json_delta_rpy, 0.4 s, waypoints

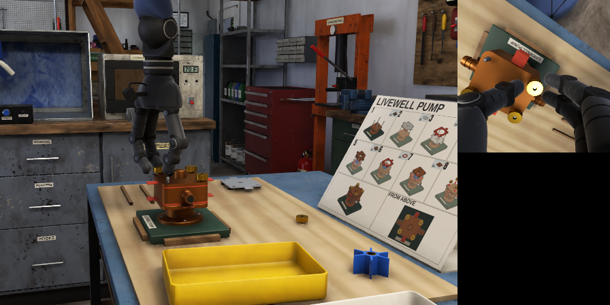R 532 68 135, 0 0 -100, -30 95 0, 28, tips 0 -26 176, 15 24 178, -15 25 178. Base. Camera 152 -927 331, 47 87 -16, 88 -47 1

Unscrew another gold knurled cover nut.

{"arm": {"position": {"x": -1.8, "y": 0.9, "z": 0.0}, "rotation": {"roll": 0.1, "pitch": -0.1, "yaw": -44.5}, "grip": 0.19, "thumb": {"thumb_x": 0.0, "thumb_y": -0.5, "thumb_z": 0.0}, "index": {"index_x": 0.0, "index_y": -0.6, "index_z": -0.8}, "middle": {"middle_x": 0.0, "middle_y": -0.3, "middle_z": 0.0}}, "base": {"forward": -0.1, "left": 0.0, "turn_left": 0.0}}
